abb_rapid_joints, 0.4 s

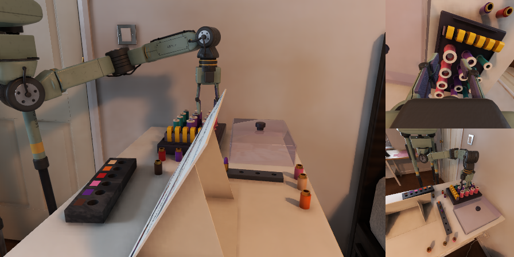R joints -58 102 81 71 -99 -103 61, 789 219 150, 0 0 -100, -97 -24 0, 48. Torso joints 591. Base. Camera 924 -797 377, -18 94 -28, 98 18 -1
MoveAbsJ [-57.6,102.3,80.9,70.8,-99.1,-102.6,61.2], vmax, fine, tool0;
g_MoveTo 47.9;
Set_torso [591.0];
Set_base [0.0,0.0,0.0];

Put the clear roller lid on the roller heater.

MoveAbsJ [-57.5,102.3,81.0,70.6,-99.1,-102.6,61.2], vmax, fine, tool0;
Set_base [58.3,9.4,0.0];
